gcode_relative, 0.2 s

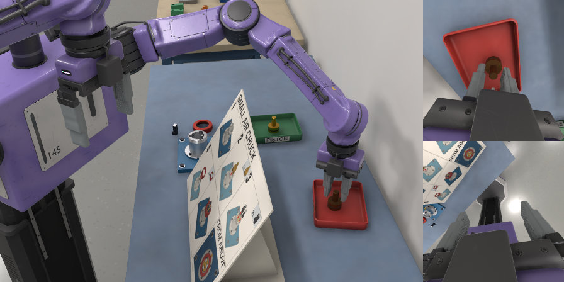R 342 -107 422, 0 0 -100, 0 -100 0, 94. L 599 329 49, 0 -1 -100, -100 -3 0, 30. Base. Camera 854 -570 835, -46 68 -57, 85 53 -5

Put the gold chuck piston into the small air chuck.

T2 G91 G1 X0.1 Y0.1 Z12.6
